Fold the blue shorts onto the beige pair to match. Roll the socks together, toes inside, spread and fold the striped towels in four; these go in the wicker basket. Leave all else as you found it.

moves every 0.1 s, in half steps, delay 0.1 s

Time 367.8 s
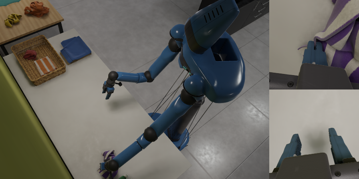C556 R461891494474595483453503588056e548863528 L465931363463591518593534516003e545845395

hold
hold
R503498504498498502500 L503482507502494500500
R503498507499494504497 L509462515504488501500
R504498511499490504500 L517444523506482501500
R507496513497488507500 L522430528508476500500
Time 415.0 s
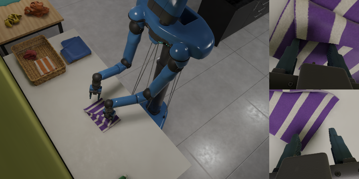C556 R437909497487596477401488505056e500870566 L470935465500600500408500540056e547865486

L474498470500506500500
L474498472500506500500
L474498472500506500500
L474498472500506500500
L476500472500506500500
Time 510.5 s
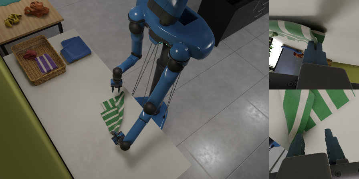C556 R479909515496599486401494487041e521871590 L482925429462564567423517439003e547850447

R452500422508476500500
R454502421508476500500
R454506421506476501500
R458520429506478501500
R463536434506480501500
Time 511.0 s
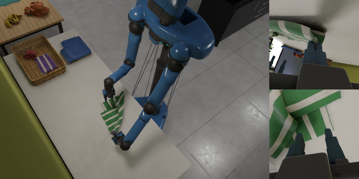C556 R466910493498600493407496464041e506870564 L482925429462564567423517439003e547850447

R470552441506482499500
R474562448506484499500
R480556459504488499500
R486540470502492500500
R493520487
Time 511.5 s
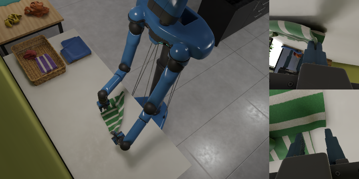C556 R458923477500600499414500449041e497864547 L482925429462564567423517439003e547850447

R500506498
hold
hold
R498506500500498500500
R497514496
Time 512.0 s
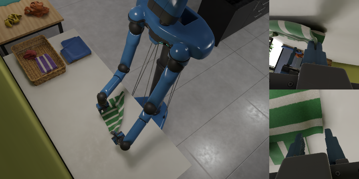C556 R457926475500600500415500448041e496863545 L482925429462564567423517439003e547850447

R495524497
R495530497500498500500
R495530497
R498528498
R500524500
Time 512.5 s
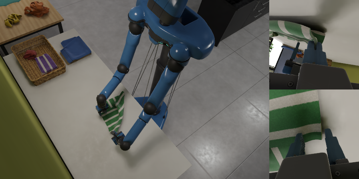C556 R456933474501600500416501446041e494862543 L482925429462564567423517439003e547850447

R500518500
hold
hold
R500506500500500502494
hold
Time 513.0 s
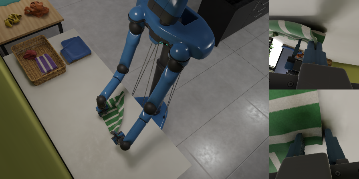C556 R456936474501600500416501446041e494861542 L482925429462564567423517439003e547850447

hold
hold
hold
hold
R498506500498500500493
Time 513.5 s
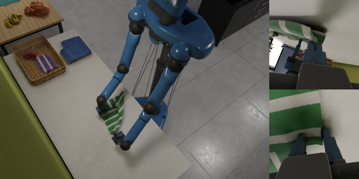C556 R456936474500600500416501446036e494861542 L482925429462564567423517439003e547850447

hold
hold
hold
R498506500500500502494
hold
hold
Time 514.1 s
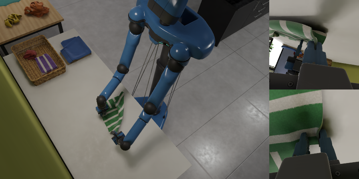C556 R456936474501600500416501446024e494861542 L482925429462564567423517439003e547850447

hold
R500506502498500500493
hold
R498506500500500502500
hold
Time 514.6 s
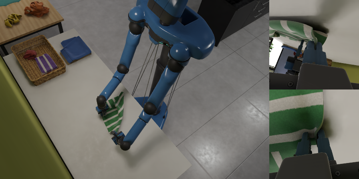C556 R456936474501600500416500446017e494862543 L482925429462564567423517439003e547850447

R498506502500500502494
hold
R500506500500500500500
hold
R498506502500500500496
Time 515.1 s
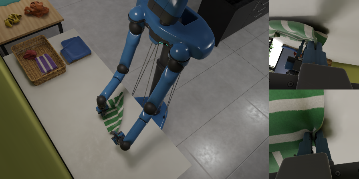C556 R456936474500600500416500446012e494861542 L482925429462564567423517439003e547850447

hold
hold
hold
R500506500500500502495
hold
hold
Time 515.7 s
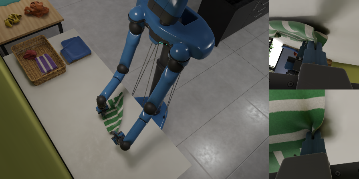C556 R456936474500600500416500446003e494861542 L482925429462564567423517439003e547850447

hold
hold
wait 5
R494486501496498501500 L496488499499500504500
R486466503493496503500 L492472500498500509500
R480440504489492504500 L488456500496500513500
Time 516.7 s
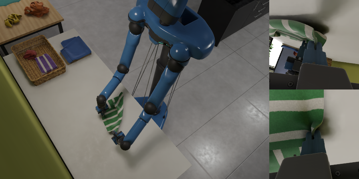C556 R455934474499600498417498445003e494862543 L482923429460564566422515439003e547851448

R476420503485490507500 L486444501493500518500
R474412503483490507500 L486436503492500520500
R472412503483492509500 L484432501492500520500
R472414501486494513500 L482428500492502522500
R469414498487496515500 L480424500490502524500
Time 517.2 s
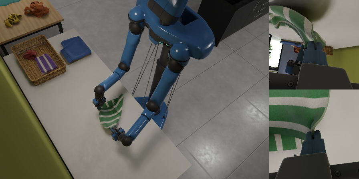C556 R448912475493598483422484440003e496865550 L477906429450561562421498438003e553858456

R469412498487498517500 L480422500489502525500
R469412500485500517500 L480420500489502525500
R469412500485500517500 L480418502489502525500
R469412500485500519500 L480416502489502525500
R469412500487502519500 L480416500489502525500
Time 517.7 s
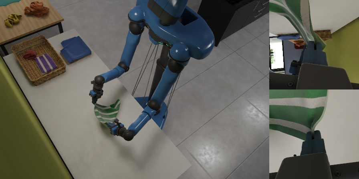C556 R439887475477593470427464442003e495866552 L472884429438554556424473441003e556861460

R469412500487502519500 L480418500489504525500
R469412498485500517500 L480418500489504525500
R469412498485500517500 L480416500489502525500
R469412500485500519500 L480416502488502523500
R469410500485500519500 L480416502488502523500
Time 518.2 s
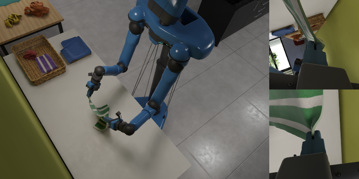C556 R431863475462583459434444449003e492864549 L466861429428545552431450448003e555860459

R469410500485500517500 L480416502489502525500
R469412500487500517500 L482420501489502525500
R476430501489500514500 L486436501492502520500
R484450501492500512500 L490452500494502513500
R492472500 L494474499495500507500
